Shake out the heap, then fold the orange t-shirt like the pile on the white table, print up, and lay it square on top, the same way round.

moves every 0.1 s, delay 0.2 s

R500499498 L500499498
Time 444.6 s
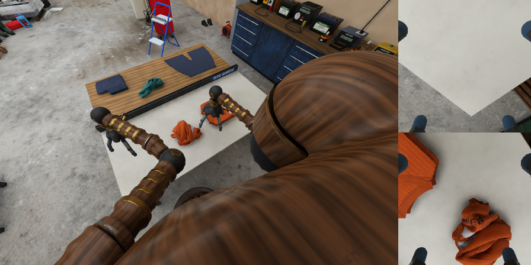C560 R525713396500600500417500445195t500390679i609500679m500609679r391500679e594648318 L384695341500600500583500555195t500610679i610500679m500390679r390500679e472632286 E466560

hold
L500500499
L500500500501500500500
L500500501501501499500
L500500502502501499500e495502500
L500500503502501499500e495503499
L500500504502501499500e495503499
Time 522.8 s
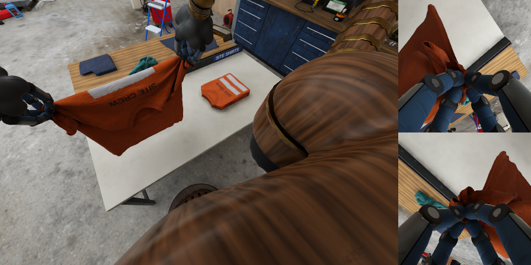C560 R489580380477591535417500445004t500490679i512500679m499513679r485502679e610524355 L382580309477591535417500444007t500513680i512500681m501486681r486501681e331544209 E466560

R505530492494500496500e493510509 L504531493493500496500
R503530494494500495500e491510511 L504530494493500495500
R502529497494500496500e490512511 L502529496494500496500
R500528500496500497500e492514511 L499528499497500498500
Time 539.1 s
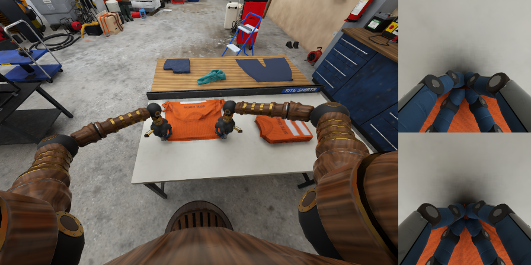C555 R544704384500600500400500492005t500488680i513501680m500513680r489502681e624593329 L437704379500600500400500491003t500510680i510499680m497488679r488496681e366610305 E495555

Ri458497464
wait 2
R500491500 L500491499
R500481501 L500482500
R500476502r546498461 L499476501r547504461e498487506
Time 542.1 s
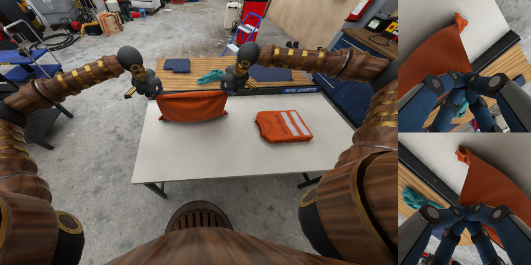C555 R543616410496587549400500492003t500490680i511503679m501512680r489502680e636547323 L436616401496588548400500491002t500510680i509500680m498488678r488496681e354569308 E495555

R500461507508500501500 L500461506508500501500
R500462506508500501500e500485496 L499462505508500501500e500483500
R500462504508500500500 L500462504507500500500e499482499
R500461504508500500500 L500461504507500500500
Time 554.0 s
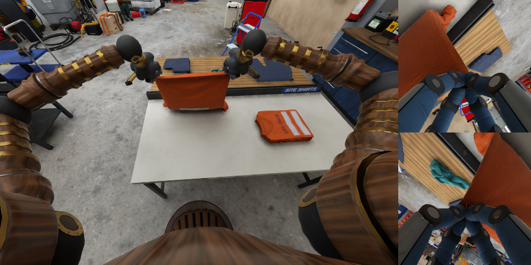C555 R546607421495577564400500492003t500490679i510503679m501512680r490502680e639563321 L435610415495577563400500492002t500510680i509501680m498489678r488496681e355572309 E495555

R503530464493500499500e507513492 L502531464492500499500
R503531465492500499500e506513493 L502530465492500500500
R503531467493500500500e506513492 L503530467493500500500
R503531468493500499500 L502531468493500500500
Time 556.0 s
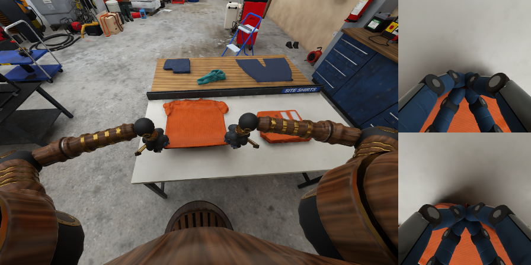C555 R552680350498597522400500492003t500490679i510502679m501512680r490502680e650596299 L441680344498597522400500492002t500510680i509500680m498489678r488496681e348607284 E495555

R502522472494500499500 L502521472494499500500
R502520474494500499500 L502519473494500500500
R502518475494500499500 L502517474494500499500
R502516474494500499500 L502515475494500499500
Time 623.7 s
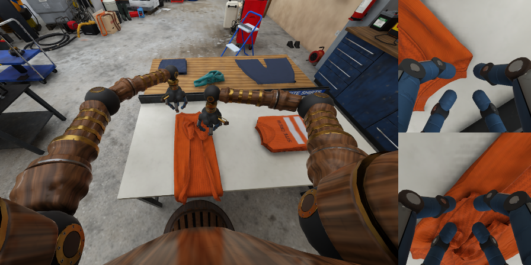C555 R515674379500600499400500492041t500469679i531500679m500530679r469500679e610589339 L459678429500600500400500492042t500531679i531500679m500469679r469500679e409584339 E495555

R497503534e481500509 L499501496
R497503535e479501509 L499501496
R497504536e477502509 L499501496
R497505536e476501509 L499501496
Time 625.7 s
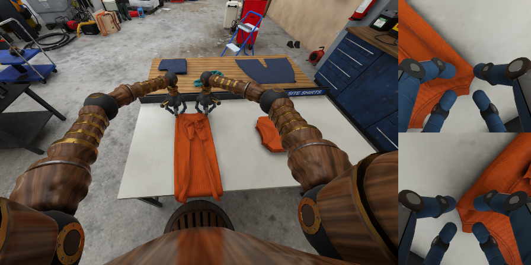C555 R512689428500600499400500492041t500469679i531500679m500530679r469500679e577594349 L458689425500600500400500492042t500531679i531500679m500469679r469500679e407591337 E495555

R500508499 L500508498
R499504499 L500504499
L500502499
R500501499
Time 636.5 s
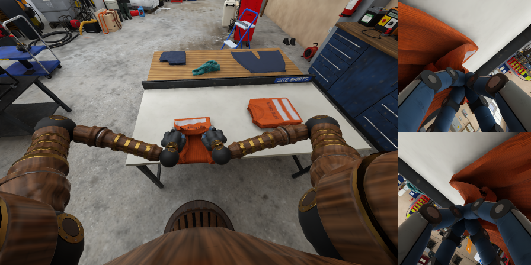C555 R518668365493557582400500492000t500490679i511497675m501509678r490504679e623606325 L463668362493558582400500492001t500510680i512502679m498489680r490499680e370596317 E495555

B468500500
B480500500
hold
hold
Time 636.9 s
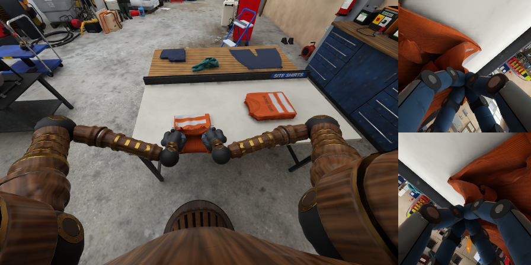C555 R518668366493557582400500492000t500490679i511497675m501509678r490504679e623606326 L463668363493557582400500492001t500510680i512502679m498489680r490499680e370596318 E495555

hold
hold
hold
hold
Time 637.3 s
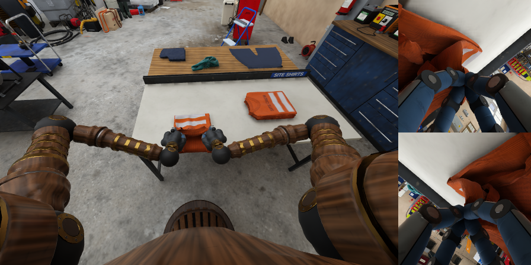C555 R518669365493558581400500492000t500490679i511497675m501509678r490504679e623606324 L463669362493558581400500492001t500510680i512502679m498489680r490499680e370596316 E495555

hold
hold
hold
hold
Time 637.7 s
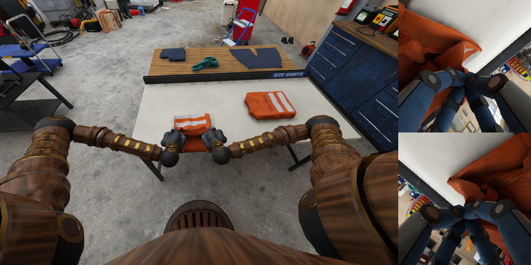C555 R518668365493557582400500492000t500490679i511497675m501509678r490504679e623606325 L463668362493558581400500492001t500510680i512502679m499489680r490499680e370596317 E495555

hold
hold
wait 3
R500499500 L500499500 B499500500
R500499501 L500499501 B498500500
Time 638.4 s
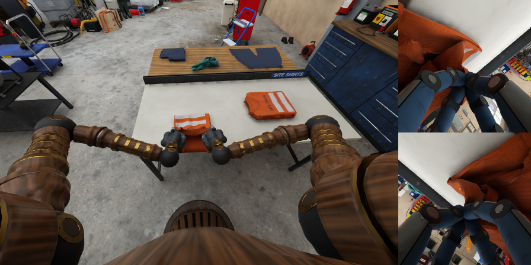C555 R518668365493558582400500492000t500490679i511497675m501509678r490504679e623606325 L463668362493558581400500492001t500510680i512502679m499489680r490499680e370596317 E495555

R500499502 L500499502 B497500500
R500499503 L499499503 B496500500
R499499505 L499499505 B494500500
R499499506 L499500506 B492500500
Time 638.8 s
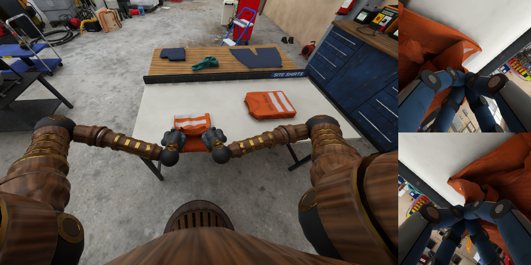C555 R518668366493557582400500492000t500490679i511497675m501509678r490504679e623605325 L463668363493558581400500492001t500510680i512502679m499489680r490499679e370596317 E495555

R499499507 L499500507 B491500500
R499499508 L499499508 B491500500
R499499509 L499499509 B490500500
R499500511 L499499511 B488500500
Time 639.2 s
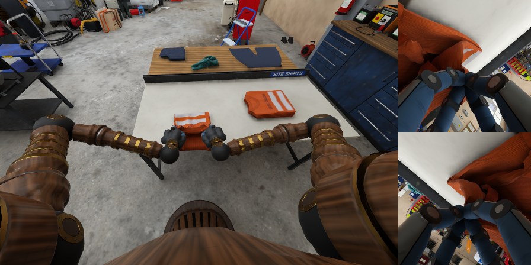C555 R518668370493558582400500492000t500490679i511497675m501509678r490504679e623605325 L463668367493558581400500492001t500510680i512502679m499489680r490499679e370595317 E495555

R499499512 L499499512 B487500500
R499499512 L499499512 B487500500
R499499513 L498499512 B486500500
R498499514 L498499514e501493503 B485500500
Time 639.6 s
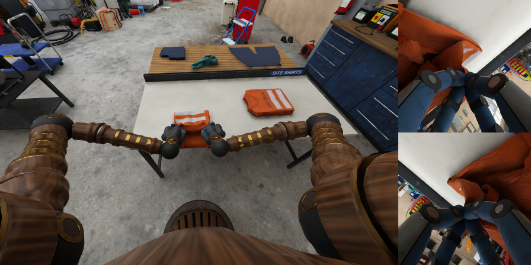C555 R518668375494558582400500492000t500490679i511497675m501509678r490504679e623603326 L463668373493558581400499492001t500510680i512502679m499489680r490499679e370594317 E495555

R498499514 L498499515e501492504 B484500500
R499499514 L499499515 B484500500
R499499514e498493505 L499499515 B484500500
R499499515 L499499515 B484500500
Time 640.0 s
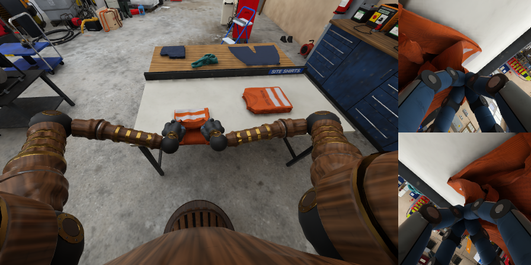C555 R517668382494558582400500492000t500490679i511497675m501509678r490504679e622602327 L462668379493558581400500492001t500510680i512502679m499489680r490499679e370591318 E495555

R498499516 L498499515 B483500500
R499499516 L498499515 B483500500
R499498515 L499498515 B484500500
R499499515 L499499515 B484500500
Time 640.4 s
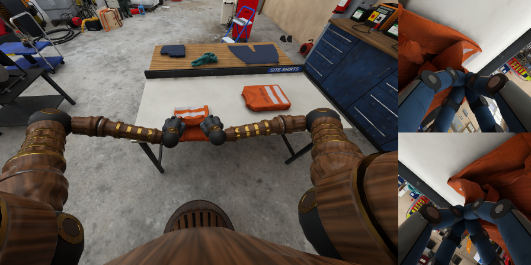C555 R516668389494558582400500492000t500490679i511497675m501509678r490504679e621600329 L461668386493558581400499492001t500510680i512502679m499489680r490499679e370590319 E495555

R498499515 L499499515 B484500500
R498499514 L498499515e503494504 B484500500
R499499513 L499499514 B485500500
R499499513 L499499513 B486500500
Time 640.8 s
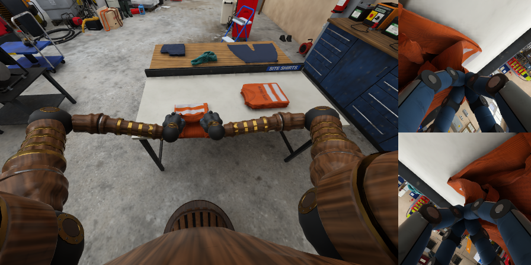C555 R516668396494558582400500492000t500490679i511497675m501509678r490504679e620599330 L461668394493558581400500492001t500510680i512502679m499489680r490499679e371588320 E495555

R499499512 L499499512 B486500500
R499499512e495495505 L498499511 B487500500
R499499511 L498499510r544501463 B488500500
R499499510 L498499510 B489500500
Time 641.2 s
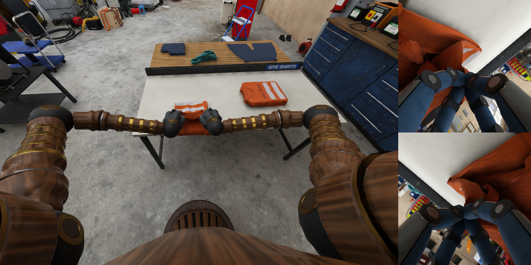C555 R515668402494558582400500492000t500490679i511497675m501509678r490504679e618597331 L460668400493558581400499492001t500510680i512502679m499489680r490499679e372587321 E495555

R499500508 L499499509 B490500500
R499499507 L500499508 B491500500
R499499507 L500499506 B493500500
R499499505 L500499504 B494500500
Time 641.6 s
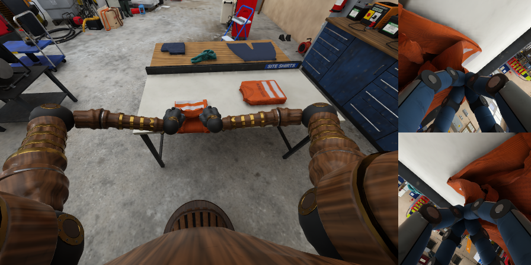C555 R515669407493558582400500492000t500490679i511497675m501509678r490504679e617597332 L460668404493558581400500492001t500510680i512502679m499489680r490499679e372587322 E495555

R499499504 L499499504 B495500500
R500499503 L499499503 B496500500
L500499501
B499500500
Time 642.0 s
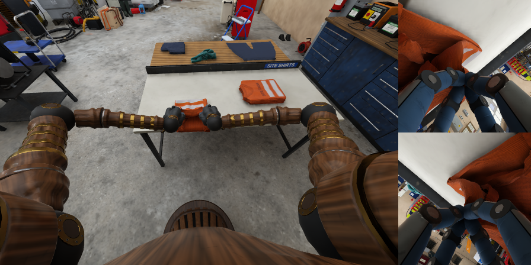C555 R515669409493558582400500492000t500490679i511497675m501509678r490504679e617596333 L460668406493558581400500492001t500510680i512502679m499489680r490499679e373586322 E495555

R500499500
hold
hold
hold
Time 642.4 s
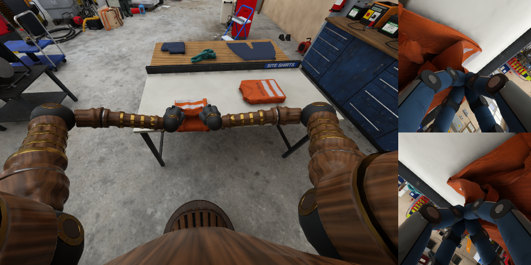C555 R515668409493558582400500492000t500490679i511497675m501509678r490504679e617596333 L460669406493558581400500492001t500510680i512502679m499489680r490499679e373586322 E495555

R500504495503500500500 L500504495503500500500
R501510491507500501500 L500510491507500500500
R500512489508500501500 L500512489508500501500
R500512489508500501500 L500511489508500501500
R500512490508500501500 L500512489508500501500
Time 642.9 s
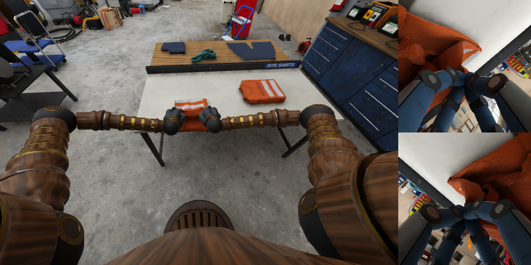C555 R515671407493552585400500492000t500490679i511497675m501509678r490504679e617602330 L460671404493553585400500492001t500510680i512502679m499489680r490499679e373592320 E495555

R501512490508500501500 L499512490508500501500
R501512489507500501500 L499512490508499500500
R501512490508500500500 L500512489508499500500e507518497
R500512490508500500500 L500512489508500501500
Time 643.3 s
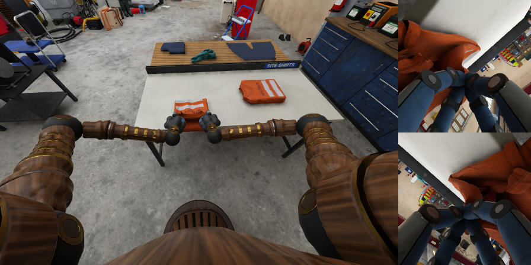C555 R515676404492542590400500492000t500490679i511497675m501509678r490504679e617610326 L460676401492542590400499492001t500510681i512502679m499490680r490499679e374601317 E495555

R500512490508499501500 L500512490508500501500
R501512490508499501500e495513495 L500512490508500501500
R500511490507500501500 L501512490508500500500
R500511490507500501500 L500512490508500500500
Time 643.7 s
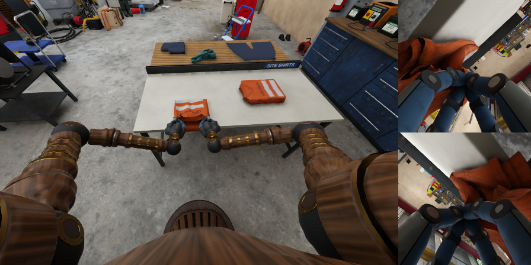C555 R515681400492533594400500491000t500490679i511496675m501509678r490504679e616616324 L459681397492533594400500491001t500510681i512502679m499490680r490499679e376606316 E495555

R500511490507500501500 L500511490507500501500
R501507493505500500500 L499506494504500501500
L500501497
hold
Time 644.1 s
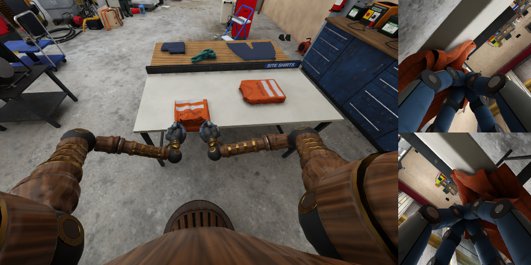C555 R515686396491521597400500491000t500490679i511496675m501509678r490504679e613622321 L460686393492522597400500491001t500510681i512502679m499490680r490499679e379614314 E495555

hold
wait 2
L499499499
hold
L499499500
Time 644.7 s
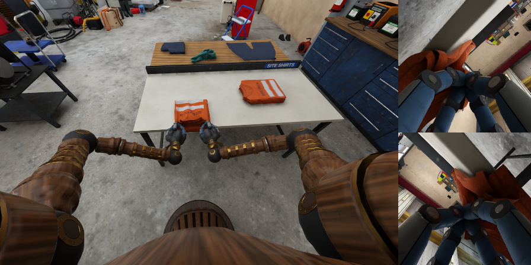C555 R515686396491521597400500491000t500490679i511496675m501509678r490504679e613622321 L459686393491521597400500491001t500510681i512502679m499490680r490499679e379614314 E495555

hold
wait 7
Rt500528479i468504475m499462468r540496467 Lt500469477i461498469m501541466r540501467
Rt500510490i486504488m499482484r519496483 Lt500487488i480498484m501520483r520501483
Rt500487500i510504501m499510498r489496498 Lt500511498i508498497m501491496r491501496
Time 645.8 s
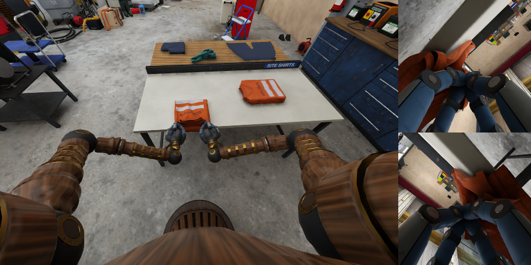C555 R515686396491521597400500491000t500490679i511496675m501509678r490504679e613622321 L459686393491521597400500491001t500510681i512502679m499490680r490499679e379614314 E495555

Rt500481501i521504504m499523501r478496501 Lt500520499i520497501m501478500r477500501
Rt500480501i523504506m499525502r477498501 Lt500517499i523497503m502476502r477500502
Rt500488501i515501504m500517503r485499502 Lt500513500i516499503r483500502
Ri505500501m500506501r495500500 Li506500501m500494501r495500501
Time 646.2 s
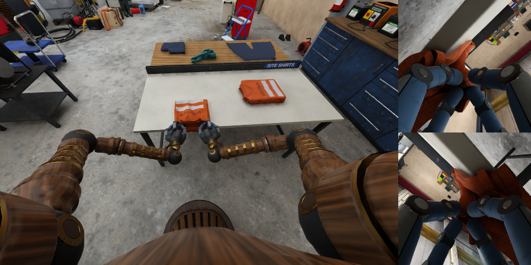C555 R515686396491521597400500491036t500472679i528500678m500527678r472500678e613622321 L459686393491521597400500491035t500528678i527500678m500473678r472500678e379614314 E495555

Rt500499500i500499500m500500501 Lt500502501i501500500
Ri499500500m500499500 Li499500500m500501500r501500500
Lm500501500
R500499497t500495500i505500500m500505500r495500500 L500500496t500506500i505500500m500495500r495500500
R501500493t500489500i511500500m500510500r489500500 L500500492t500511500i511500500m500489500r489500500
R502500487t500485500i516500500m500515500r485500500 L501499486t500516500i516500500m500484500r484500500
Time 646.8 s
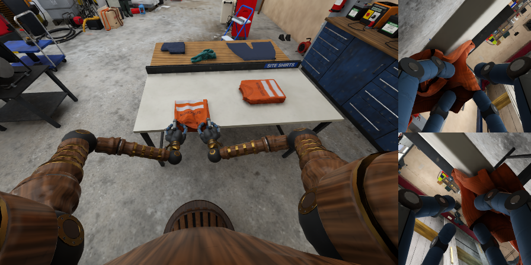C555 R515686396491521597400500491046t500468679i533500679m500533679r467500678e613622321 L459686393491521597400500491046t500533679i533500679m500467679r467500679e379614314 E495555

R502499479t500485500i515500500m500515500r485500500 L502499479t500514500i515500500m500485500r485500500e500504497
R503498474 L502499474e500505496
R503499473 L502499472e499506495
R503499476 L501499474e498510491
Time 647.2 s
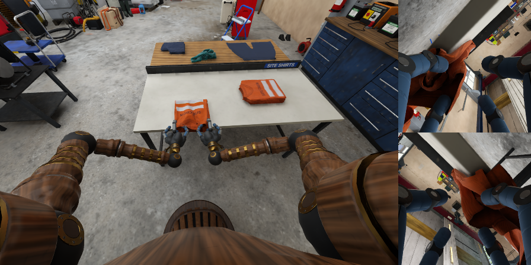C555 R516686389491521597400500490079t500450679i549500679m500549679r451500678e615624318 L459686386492521597400500491080t500550679i549500679m500451679r451500679e378616312 E495555

R502500480 L501500478e495516484
R502500485501499497500 L501500484501500503500e496515485
R501500490504498492500 L501500490503502508500e500508493
R500499494506496488500 L501500494503505513500e500505495
